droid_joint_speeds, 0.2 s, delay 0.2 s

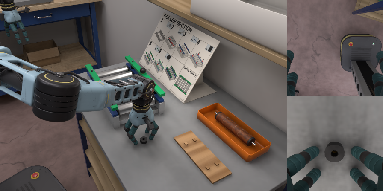R joints 91 84 -114 94 88 -67 -148, 408 -487 816, 0 0 -100, -93 37 0, 43, tips 19 -30 131, 19 30 131, -19 30 131, -19 -30 131. L joints 107 86 -96 137 -81 96 -39, 329 290 993, 0 0 -100, 0 -100 0, 112, tips 19 66 131, 19 -66 131, -19 -66 131, -19 66 131. Torso joints 677. Base. Camera -52 -954 1482, 57 57 -59, 71 -71 0

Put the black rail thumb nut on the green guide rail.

[0.00, 0.00, 0.00, 0.00, 0.00, 0.00, 0.00, 0.82, 0.000, 0.035, 0.000, 0.000, -0.030, 0.000, 0.000, -0.030, 0.000, 0.000, 0.030, 0.000, 0.00, 0.00, 0.00, 0.00, 0.00, 0.00, 0.00, 0.00, 0.000, 0.000, 0.000, 0.000, 0.000, 0.000, 0.000, 0.000, 0.000, 0.000, 0.000, 0.000, 0.000, 0.000, 0.000, 0.00]
